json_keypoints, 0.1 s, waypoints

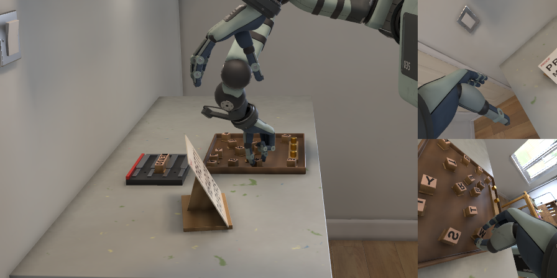R 399 -282 28, -1 1 -100, -80 -60 0, 14, tips 12 20 104, 13 56 106, 6 37 62, -8 34 55. L 521 213 328, 0 0 -100, -100 0 0, 81, tips 13 10 103, 18 -89 104, 3 -89 105, -11 -90 102. Base. Camera 642 1304 540, -8 -96 -28, -100 9 -4
{"right": {"points": [399.5, -282.4, 147.9, 412.3, -271.5, 27.9, 384.9, -292.0, 28.0], "thumb": [12.5, 19.7, 104.3], "index": [12.8, 56.2, 105.6], "middle": [5.6, 36.9, 62.2], "ring": [-8.2, 33.9, 55.4]}, "left": {"points": [521.0, 213.3, 448.4, 470.4, 213.3, 328.5, 571.0, 213.3, 328.3], "thumb": [12.6, 10.3, 103.3], "index": [17.7, -89.0, 104.3], "middle": [3.4, -89.5, 105.3], "ring": [-10.6, -90.1, 102.1]}, "base": [0.0, 0.0, 0.000]}

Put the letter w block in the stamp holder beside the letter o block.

{"right": {"points": [399.7, -282.7, 145.9, 409.5, -274.1, 25.9, 388.5, -289.9, 25.9], "thumb": [12.5, 24.6, 104.3], "index": [13.3, 48.6, 105.7], "middle": [5.7, 36.0, 60.8], "ring": [-8.2, 33.9, 55.5]}, "left": {"points": [520.5, 213.2, 448.6, 470.1, 213.2, 328.6, 570.7, 213.2, 328.5]}, "base": [0.7, 0.4, 0.000]}
